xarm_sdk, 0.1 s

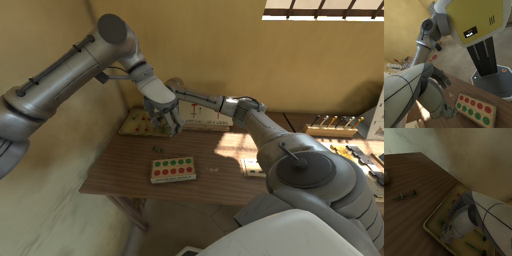R 684 -241 857, -15 -5 -99, 48 87 -12, 5, tips 17 36 122, 18 66 124, 7 47 80, -11 43 71. L 444 -163 1081, 0 0 -100, 92 38 0, 55, tips 13 -15 134, 26 -86 135, 6 -86 135, -11 -43 72. Base. Head -34 43. Camera 125 -49 1386, 60 -41 -69, -57 -82 0
right.set_servo_cartesian([683.7, -241.1, 856.7, -173.0, -6.2, 150.0])
right.set_gripper_position(38)
right.move_thumb(17.2, 35.6, 122.2)
right.move_index(18.5, 66.3, 124.1)
right.move_middle(6.9, 46.7, 79.5)
right.move_ring(-10.6, 43.4, 71.3)
left.set_servo_cartesian([444.2, -162.9, 1081.5, -179.8, 0.0, 112.4])
left.set_gripper_position(447)
left.move_thumb(12.8, -15.3, 133.9)
left.move_index(25.5, -86.1, 135.4)
left.move_middle(6.4, -86.1, 135.4)
left.move_ring(-10.6, -43.4, 71.5)
base.move(0.0, 0.0, 0.0)
head.move(-34.5, 43.0)

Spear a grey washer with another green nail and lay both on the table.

right.set_servo_cartesian([683.6, -240.9, 844.1, -173.0, -5.8, 150.1])
right.set_gripper_position(36)
right.move_thumb(17.3, 36.1, 122.1)
right.move_index(18.4, 65.9, 124.0)
right.move_middle(6.9, 46.8, 79.8)
right.move_ring(-10.6, 43.5, 70.8)
left.set_servo_cartesian([444.0, -163.0, 1081.5, -179.8, 0.0, 112.4])
left.set_gripper_position(449)
left.move_thumb(12.9, -15.2, 133.9)
left.move_middle(6.4, -86.2, 135.4)
left.move_ring(-10.6, -43.3, 71.8)
base.move(-0.2, -0.1, 0.0)
